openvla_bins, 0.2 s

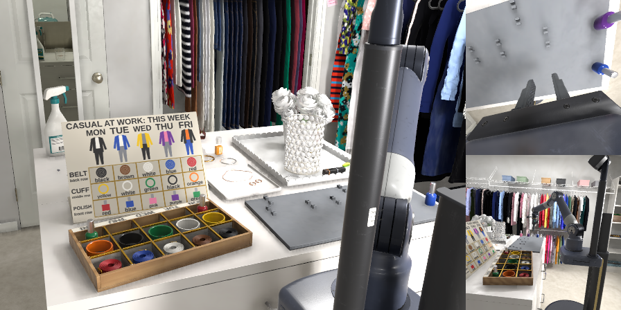R 472 50 1499, -6 93 37, 89 -12 44, 37. Base. Camera 1592, 3 -94 -34

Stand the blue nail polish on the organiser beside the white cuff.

165 128 134 124 133 129 85 128 128 128
